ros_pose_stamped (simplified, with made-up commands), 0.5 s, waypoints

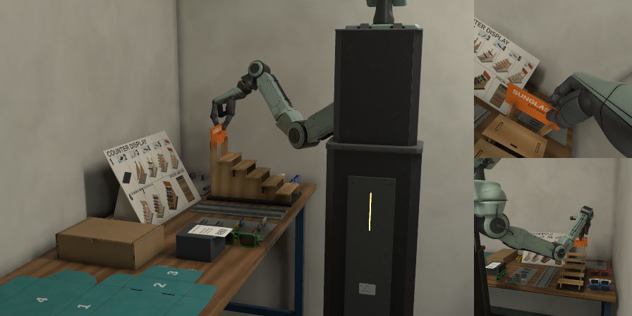R 410 638 273, -13 9 -99, 0 100 9, 0, tips 20 47 148, 30 65 150, 8 64 150, -13 51 67. Base. Camera -1828 -140 656, 93 30 -21, 30 -95 -1
pose: {position: {x: 0.4099, y: 0.6384, z: 0.2728}, orientation: {x: 0.000, y: -0.997, z: -0.043, w: 0.063}}
gripper: {position: 0.0000}
thumb: {thumb_x: 0.0196, thumb_y: 0.0471, thumb_z: 0.1480}
index: {index_x: 0.0304, index_y: 0.0646, index_z: 0.1497}
middle: {middle_x: 0.0085, middle_y: 0.0642, middle_z: 0.1496}
ring: {ring_x: -0.0135, ring_y: 0.0513, ring_z: 0.0669}
base: {forward: 0.0000, left: 0.0000, turn_left: 0.000}

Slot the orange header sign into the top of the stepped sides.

pose: {position: {x: 0.4118, y: 0.6383, z: 0.2706}, orientation: {x: 0.000, y: -0.997, z: -0.042, w: 0.066}}
thumb: {thumb_x: 0.0211, thumb_y: 0.0692, thumb_z: 0.1390}
index: {index_x: 0.0279, index_y: 0.0527, index_z: 0.1448}
middle: {middle_x: 0.0074, middle_y: 0.0527, middle_z: 0.1434}
ring: {ring_x: -0.0134, ring_y: 0.0509, ring_z: 0.0676}
base: {forward: 0.0002, left: 0.0000, turn_left: 0.000}
